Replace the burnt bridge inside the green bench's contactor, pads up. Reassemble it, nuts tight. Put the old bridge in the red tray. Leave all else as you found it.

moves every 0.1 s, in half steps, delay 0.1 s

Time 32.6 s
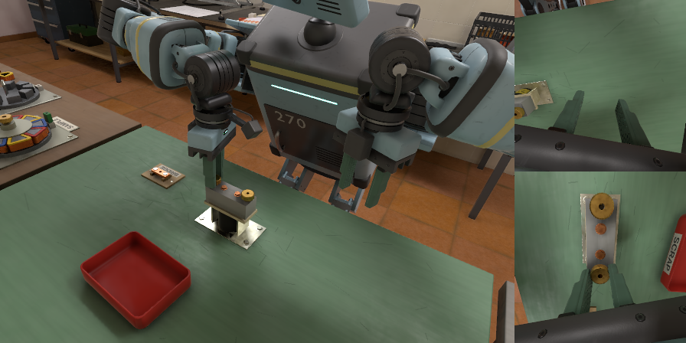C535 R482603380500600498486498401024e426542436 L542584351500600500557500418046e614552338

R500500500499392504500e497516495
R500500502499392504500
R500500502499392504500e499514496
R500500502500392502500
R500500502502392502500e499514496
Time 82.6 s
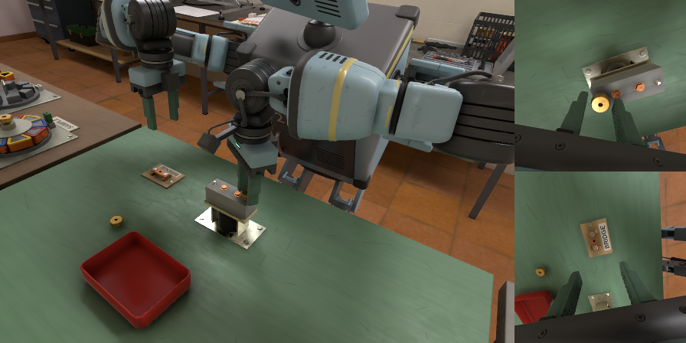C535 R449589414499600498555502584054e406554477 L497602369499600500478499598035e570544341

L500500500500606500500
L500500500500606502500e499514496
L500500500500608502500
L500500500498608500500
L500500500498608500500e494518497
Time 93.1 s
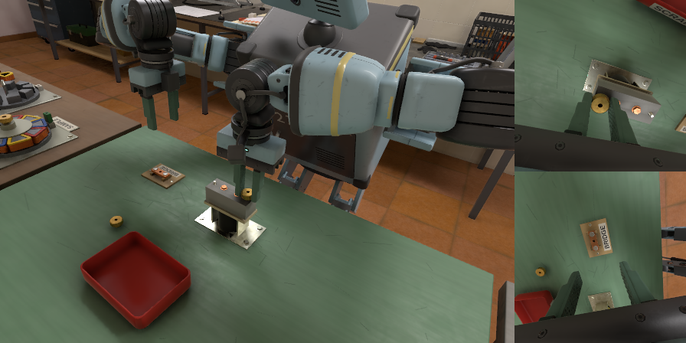C535 R449589414499600498555502584054e406554477 L497602369499600500404499529024e570538343

L500500500500390500500
L500500500500392500500e498474514
L500500500502392500500
L500500500502398498500e500472516
L500500500500438498500
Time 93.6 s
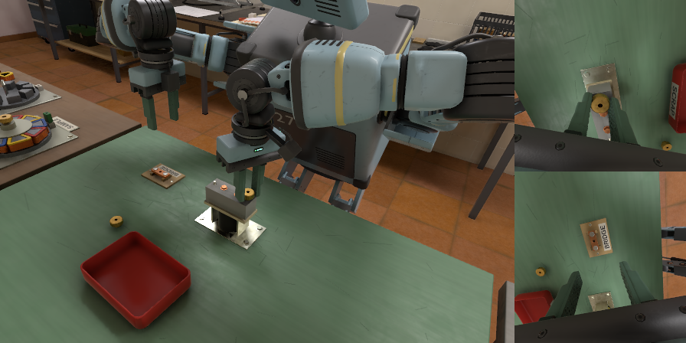C535 R449589414499600498555502584054e406554477 L497602369499600500426500433024e570531347

L500500500500478500500
hold
L500500500500500500500
L500500500500508500511
L500500500500546500500
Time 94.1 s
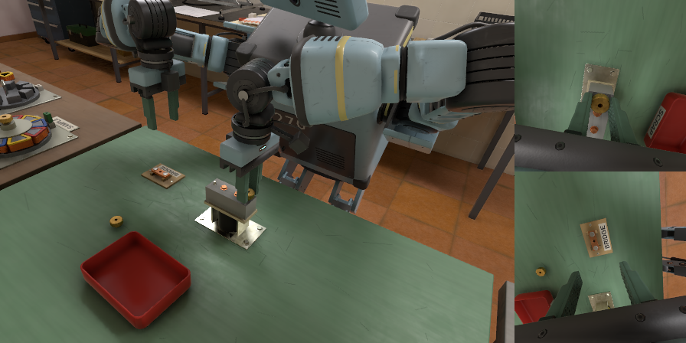C535 R449589414499600498555502584054e406554477 L497602369499600500439500421024e570530347

L500500500500586500500
L500500500500604500500e500526486
L500500500500610502500
L500500500500608502500
L500500500498608500500e497524490
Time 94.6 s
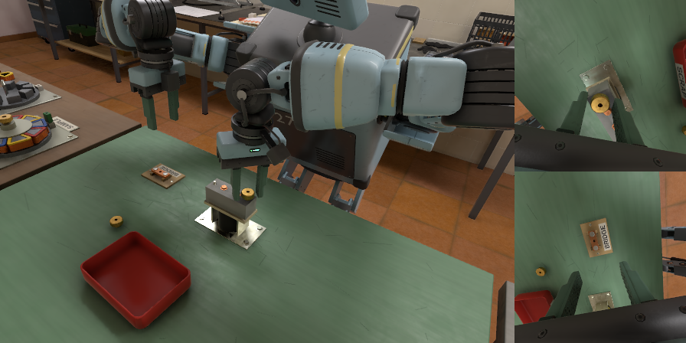C535 R449589414499600498555502584054e406554477 L497602369499600501400499493035e571538343

L500500500498610500500
L500500500500610500500e499520492
L500500500500610500500
L500500500500610502500e499518494
L500502500500606502500
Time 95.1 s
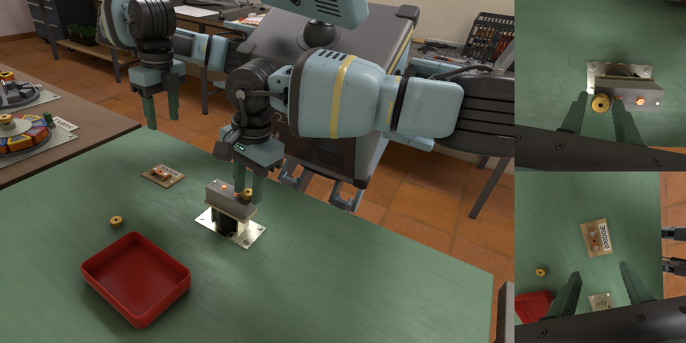C535 R449589414499600498555502584054e406554477 L497601369499600501443499582035e570543341

L500500500498606500500
L500500500498608500500e495520495
L500500500500608500500
L500500500500610500500e499516496
L500500500500608502500
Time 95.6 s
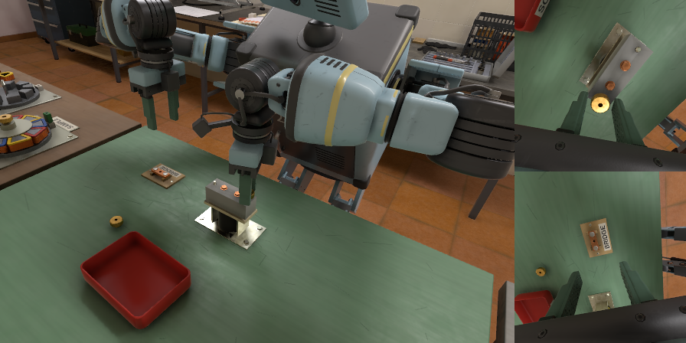C535 R449589414499600498555502584054e406554477 L497602369500600501541499591035e569549339

L500500500500610502500e501514496
L500502500498608500500
L500500500498608500500
L500500500500610502500e498512498
L500500500500608502500
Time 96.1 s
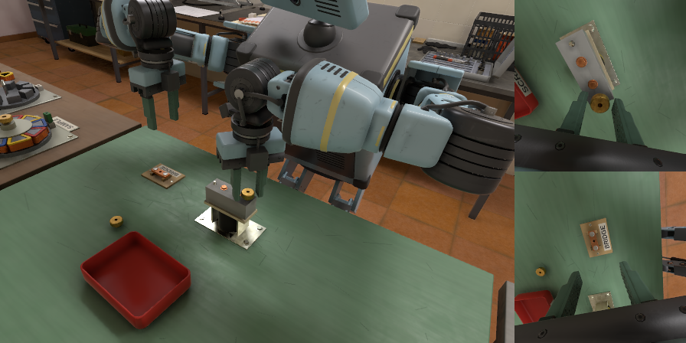C535 R449589414499600498555502584054e406554477 L497602369500600500599500512035e569553338

L500500500500608500500
L500502500500608500500e494516499
L498500500500608502500
L500500500500608502500e498510498
L502500500498608502500
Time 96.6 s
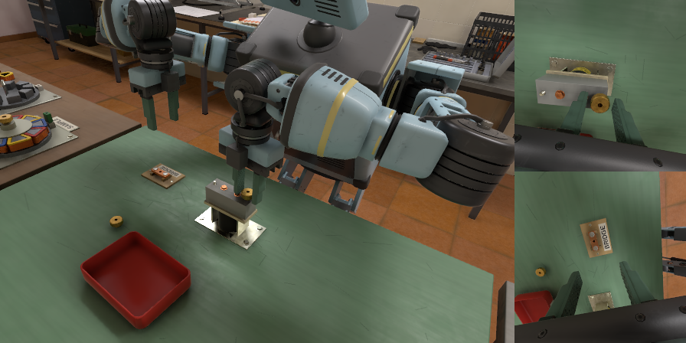C535 R449589414499600498555502584054e406554477 L497602369499600501561501421035e568557338

L500500500498610500500
L500500500500594500484e498506500
L500500500500516500500
L500500500500434500500
L500500500500398500500
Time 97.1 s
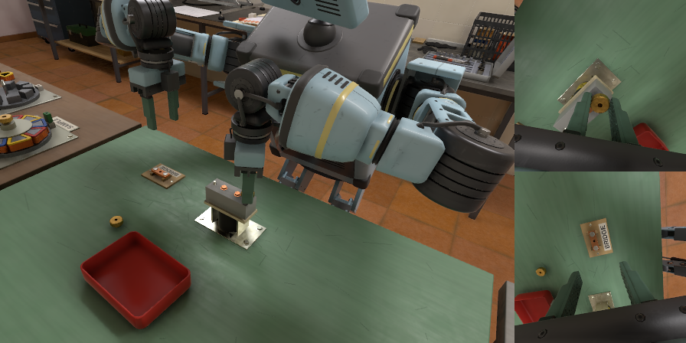C535 R449589414499600498555502584054e406554477 L497602369499600500510500400025e568558338

L500500500500392500500e502488500
L500500500500390498492
L500500500502388498500e504482503
L500500500502390500500
L500500500500392500500
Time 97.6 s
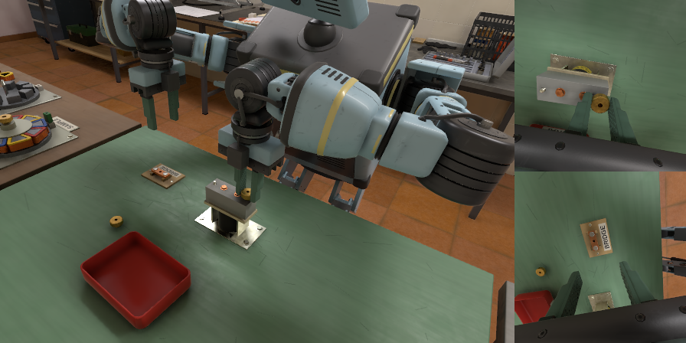C535 R449589414499600498555502584054e406554477 L497601369499600501590501457024e568555338

L500500500500390498500e502486502
L500500500500390498500
L500500500500392500500e504484503
L500500500502392500500
L500500500502392498500e501482504
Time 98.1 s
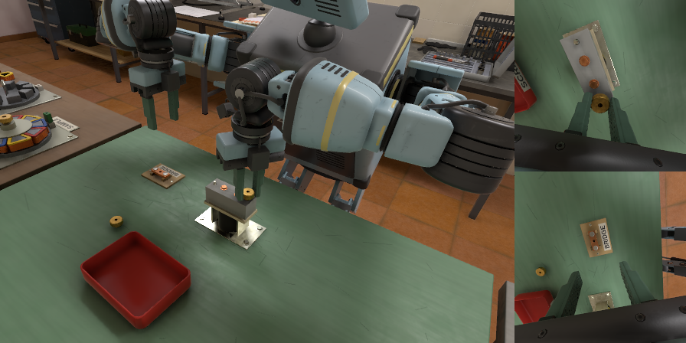C535 R449589414499600498555502584054e406554477 L497601369499600500583501556024e569551339

L500500500502392498500
L500500500502392498500e503480505
L500500500502390498500
L500500500502392498500
L500500500502390498500e503478506
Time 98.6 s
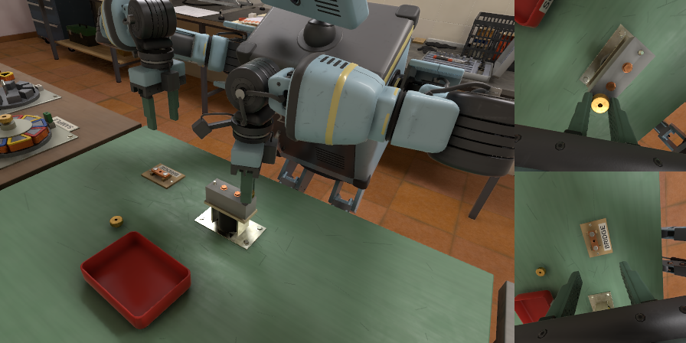C535 R449589414499600498555502584054e406554477 L497601369499600500495500600024e569546340

L500500500502390500500
L500500500500392500500
L500500500502392500500e501478508
L500500500502390500500
L500500500500390500500
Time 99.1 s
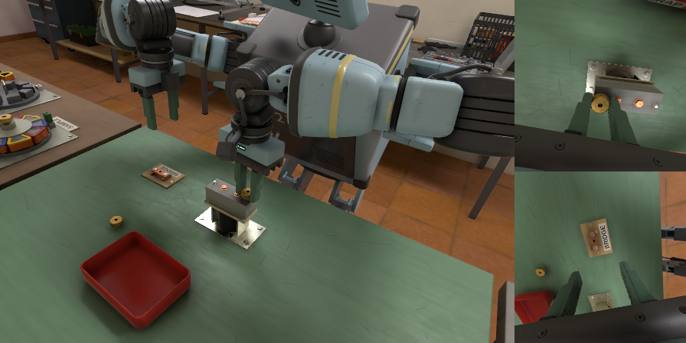C535 R449589414499600498555502584054e406554477 L497601369499600500411499546024e570539342

L500498500500392500500e503474510
L500496500502390500500
L500496500502390500500e502470514
L500494500502390498500
L500494500500400498500
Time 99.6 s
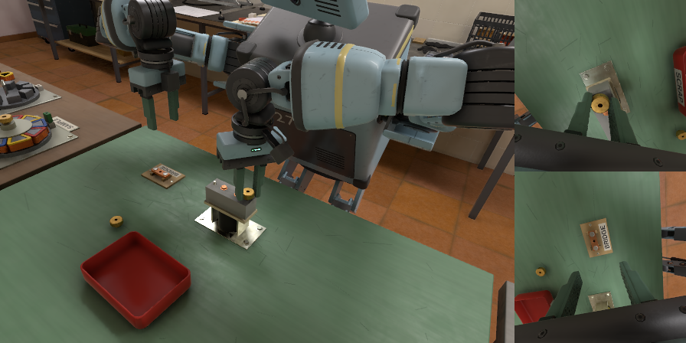C535 R449589414499600498555502584054e406554477 L497601369499600500415499447024e570532346

L500494500500438500500
L500494500500478500500
L500494500500496500500
hold
L500500500
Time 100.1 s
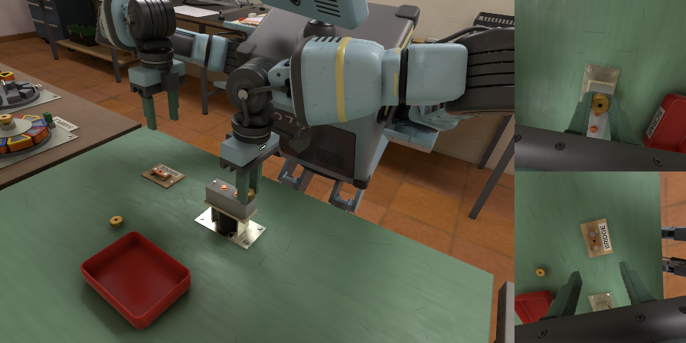C535 R449589414499600498555502584054e406554477 L497601369499600500441500419024e570531347

hold
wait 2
L500498500500546500511
L500496500500592500500
L500498500500608500500e500524488
L500502500500608500500
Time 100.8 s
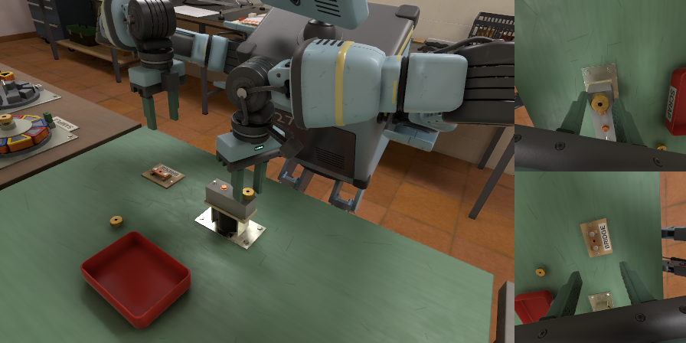C535 R449589414499600498555502584054e406554477 L497601369500600501407500462035e570535344

L500502500500608502500
L500502500500608502500e499524490
L500502500498610500500
L500500500498610500500e497518494
L500502500500610500500
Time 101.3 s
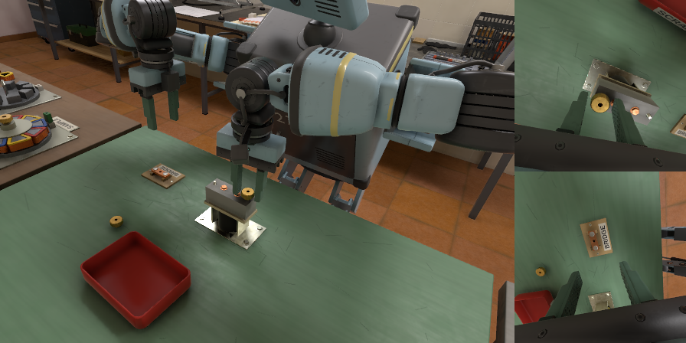C535 R449589414499600498555502584054e406554477 L497601369499600500420499560035e570542342

L500502500500608500500
L500502500500610502500e499520494
L500500500500610502500
L502500500498608500500
L500500500498608500500e499514496
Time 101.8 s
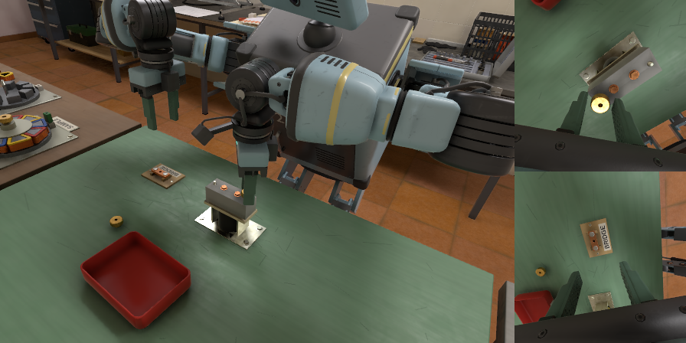C535 R449589414499600498555502584054e406554477 L497601369499600500510500599035e569548340

L500500500500610500500
L500500500500592502484
L500502500500518500500
L500500500500436500500e499486504
L500498500500398500500
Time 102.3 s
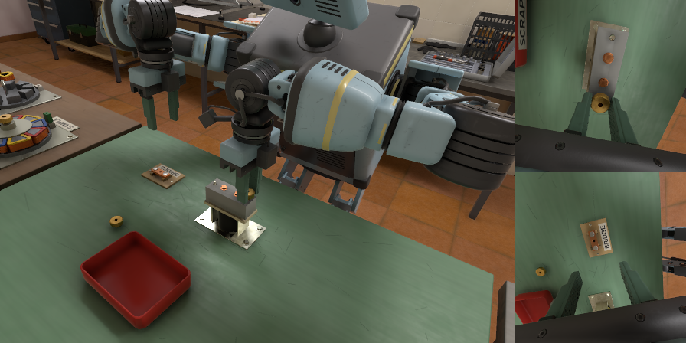C535 R449589413499600498555502584054e406554477 L497602369499600500545500589025e569550339

L500498500500390498500e503474506
L500498500502390498492
L500498500500390500500
L500500500500390500500e503478506
L500500500500392500500
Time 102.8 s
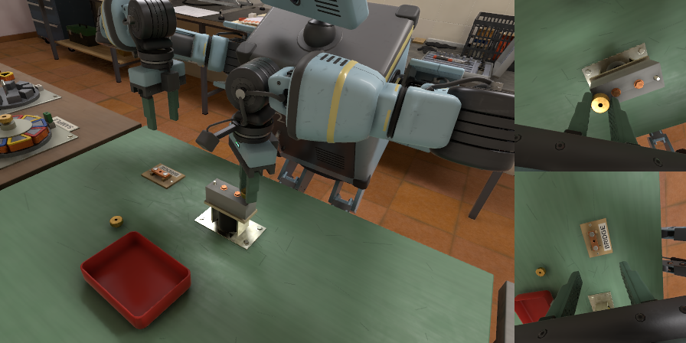C535 R449589414499600498555502584054e406554477 L497601369499600500446499584024e570544341

L500500500502390500500
L500500500502390500500e503476508
L500498500500392498500
L500496500500392498500
L500496500500390500500e500474512
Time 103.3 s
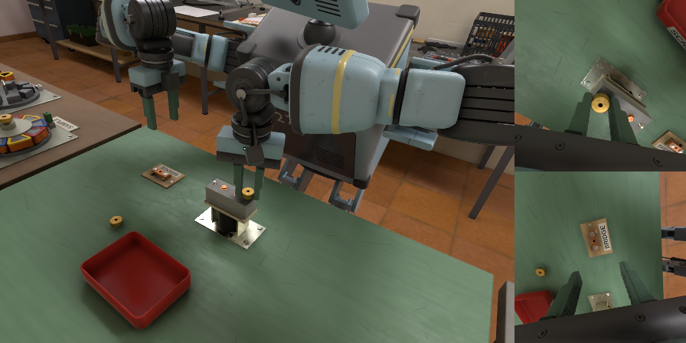C535 R449589414499600498555502584054e406554477 L497601369500600500400500496024e570538343

L500498500500392500500
L500498500502392500500e502474512
L500496500502398500500
L500498500500436500500
L500500500500478500500
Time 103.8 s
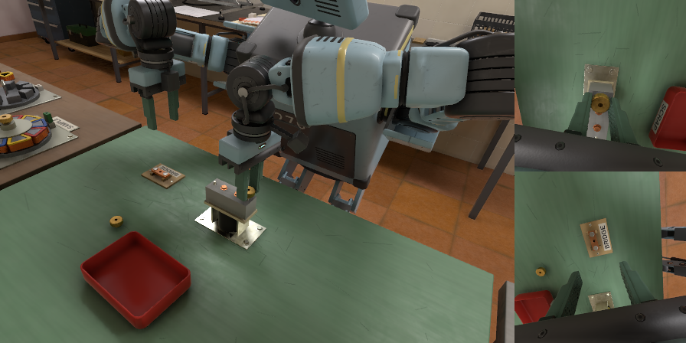C535 R449589414499600498555502584054e406554477 L497601369499600500440500420024e571531346

hold
hold
L502482498
L506468497500502500500
L517470494500512500500e522484503
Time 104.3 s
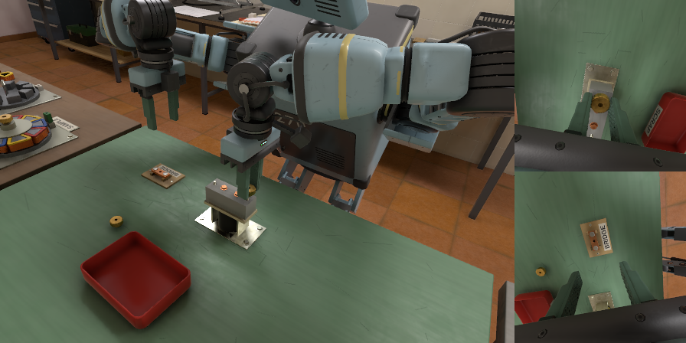C535 R449589414499600498555502584054e406554477 L498597368499600501441500419024e572530346

L530482490500522500500
L534494489500530500500
L534502487500536500500
L532506488500538500500
R502500498 L532508488500538500500
